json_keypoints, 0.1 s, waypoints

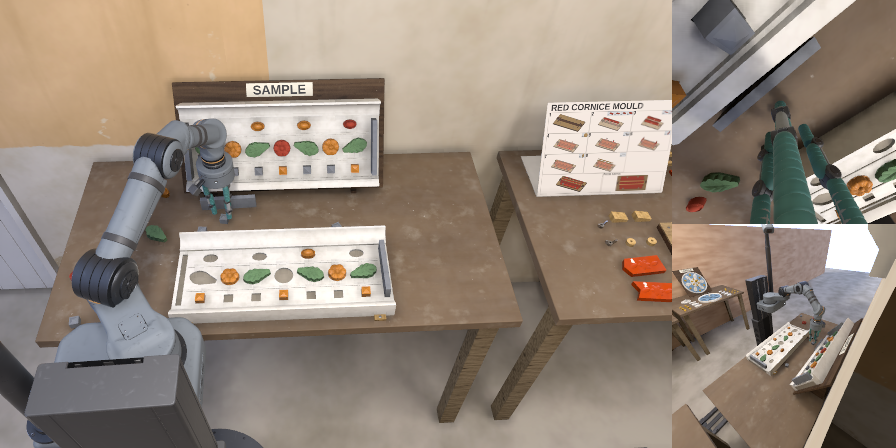R 635 -103 57, 0 0 -100, 7 -100 0, 42. Base. Camera -503 -326 1314, 64 -7 -76, -9 -100 2
{"arm": {"points": [634.5, -103.7, 177.0, 632.5, -72.5, 57.1, 636.9, -134.0, 56.9]}, "base": [0.0, 0.0, 0.000]}

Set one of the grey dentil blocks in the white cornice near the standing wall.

{"arm": {"points": [633.7, -100.4, 153.7, 630.7, -69.4, 33.8, 636.4, -130.7, 33.6]}, "base": [0.0, 0.7, 0.000]}
